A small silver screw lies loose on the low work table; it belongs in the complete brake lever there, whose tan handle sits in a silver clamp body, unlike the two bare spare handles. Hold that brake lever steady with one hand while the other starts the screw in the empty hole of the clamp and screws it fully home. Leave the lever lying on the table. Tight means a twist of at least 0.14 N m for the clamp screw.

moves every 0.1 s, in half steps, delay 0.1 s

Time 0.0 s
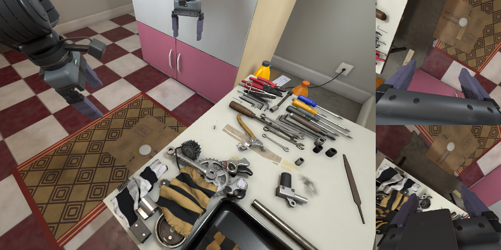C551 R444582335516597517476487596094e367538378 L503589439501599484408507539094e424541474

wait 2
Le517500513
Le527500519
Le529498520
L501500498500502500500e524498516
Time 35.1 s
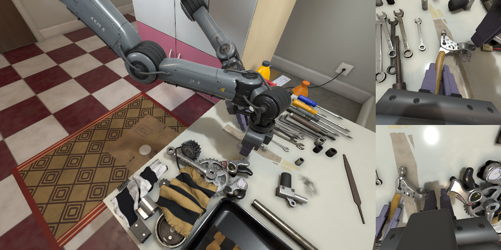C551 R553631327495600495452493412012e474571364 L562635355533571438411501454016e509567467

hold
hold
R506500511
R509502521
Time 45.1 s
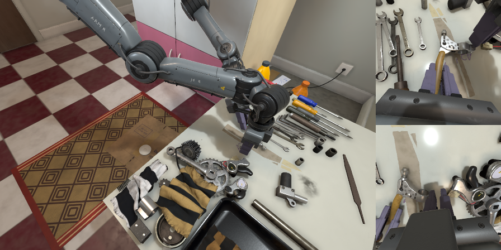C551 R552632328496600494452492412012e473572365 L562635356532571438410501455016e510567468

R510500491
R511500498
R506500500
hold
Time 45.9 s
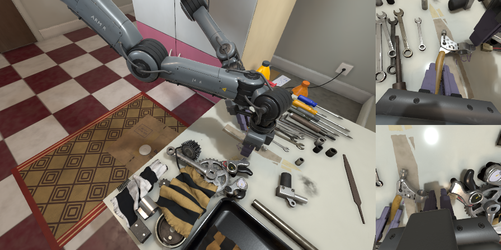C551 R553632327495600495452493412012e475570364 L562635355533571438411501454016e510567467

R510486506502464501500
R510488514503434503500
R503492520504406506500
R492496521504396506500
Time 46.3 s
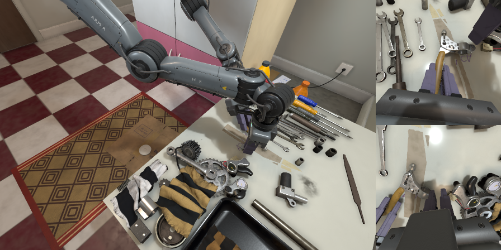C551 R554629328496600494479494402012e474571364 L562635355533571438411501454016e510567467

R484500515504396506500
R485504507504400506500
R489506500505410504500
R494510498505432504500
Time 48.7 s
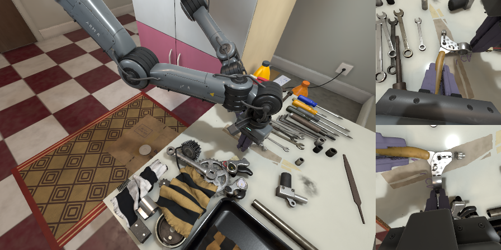C551 R551632332496600494561498421007e467576364 L562635355533571438411501455016e510567467

R499500504499556497500
R499500504499550497500
R500500504497546497500
R500500504499540497500
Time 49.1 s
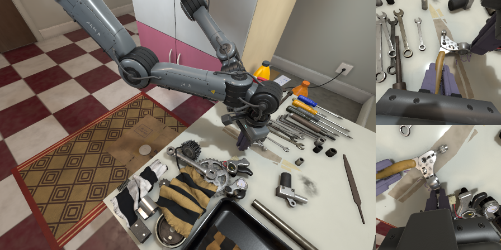C551 R550632332496600495525496403007e468576365 L562635355533571438411501454016e510567467

R499500502501522498500
R500500500500508500500
hold
hold
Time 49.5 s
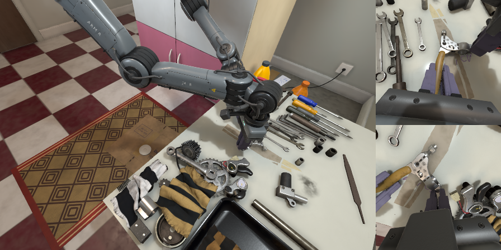C551 R550632333496600495506495400007e468576365 L562635355533571438411501454016e510567467

R500500500500504500513
R500500500498506499500
R500500500498508499500
R502498501500508500500e507496503
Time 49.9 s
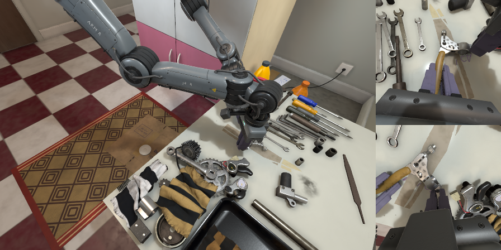C551 R550632333496600494504494400007e468576365 L562635355533571438411501454016e510567467

R504490501501506498500e508494501
R506482502
R513482499
R523484491
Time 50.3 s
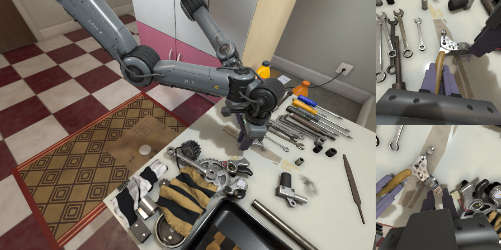C551 R551630333496600495500495400020e469575365 L562635355533571438411501454016e509567467

R525488490
R521494491
R512498496
hold
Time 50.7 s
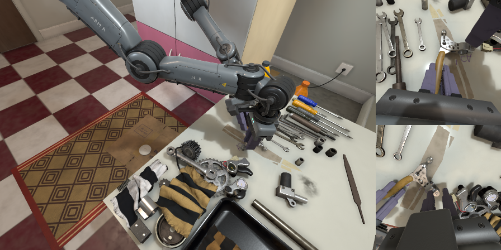C551 R556627331496600495500495400020e474571364 L562635355533571438411501454016e509567467

hold
hold
R496496499498500499528 L500500500498500499532
R491488495495500496500
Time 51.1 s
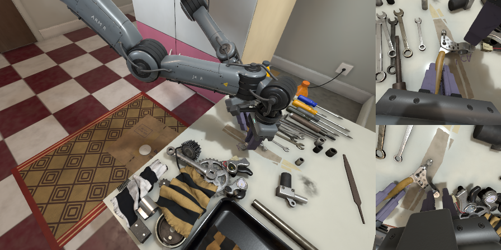C551 R556627331496600495500495400020e475570365 L562635355533571438411501454016e509567467

R488482493491500490500
R483476494490500488500
R477470493488500487500
R475466493484500485500 L498498499
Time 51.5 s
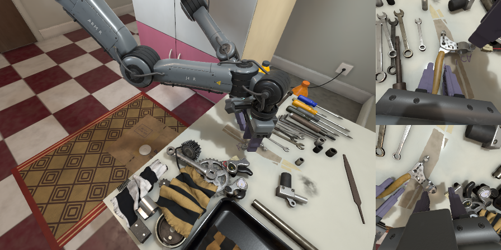C551 R554623330503599489500489401048e468575363 L562635355533571438411501454030e509567467

R476466491483500483500 L497484501
R478464491485500484500 L497466507
R478464491485500484500 L492448521
R479464494485500484500 L485436533
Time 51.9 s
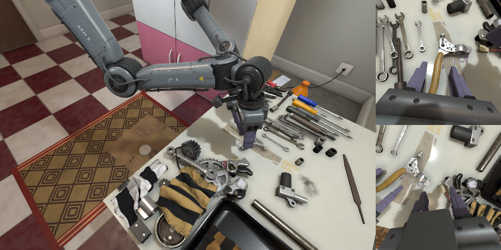C551 R548615328515596477498477403048e456581359 L561631355533570437411501454048e511568470

R478470496488500487500 L477436543
R482474495489500489500 L476442546
R487480495493500491500 L482456536e499514542
R493488495494500493500 L487470523
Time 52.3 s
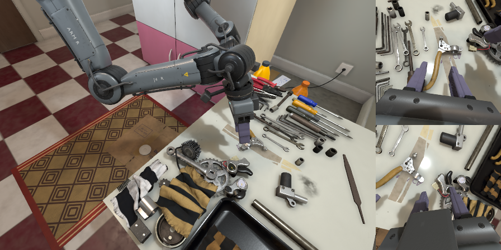C551 R544608327525591467494468406048e446584354 L557618364533570437411501454048e514571483

R497494497 L494484510
L499496502
hold
hold
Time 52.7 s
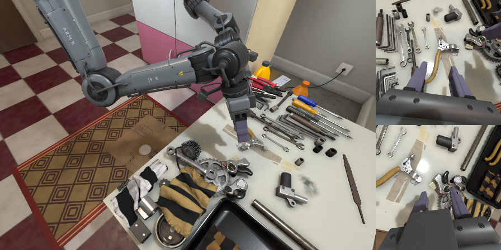C551 R543606326528589465494465406048e444584352 L555613367533570437411501454048e513572487

hold
hold
hold
hold
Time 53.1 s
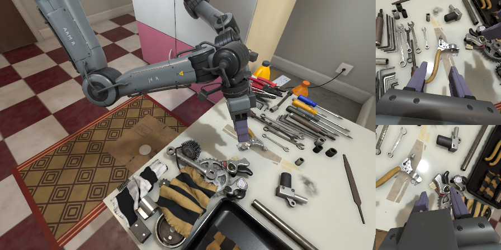C551 R543606327528590465494465406048e444584352 L555614367533570437411501454048e513572487

hold
hold
hold
hold
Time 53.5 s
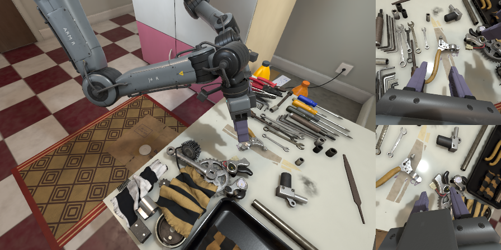C551 R543606326528590465494465406048e444584352 L555614367533570437411501454048e513572487

done
